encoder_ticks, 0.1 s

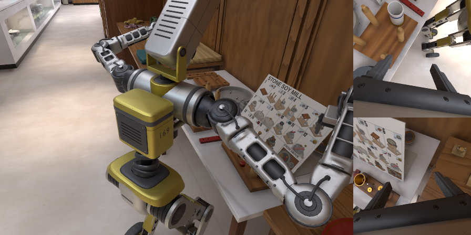R joints 121 119 -83 120 -84 96 -3, 277 -497 266, 52 4 -85, 8 -100 0, 98. L joints 106 74 -88 100 -53 97 -71, 378 292 263, -12 -48 -87, -97 25 0, 87. Torso joints 319. Base. Camera -485 -469 697, 66 53 -54, 63 -78 1
3424,3402,1104,3411,1093,3137,2018,98,3256,2886,1043,3186,1443,3156,1244,87,319,0,0,2048

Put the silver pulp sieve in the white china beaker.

3433,3430,1008,3352,1086,3004,1892,98,3256,2885,1043,3186,1443,3156,1244,87,319,0,0,2048
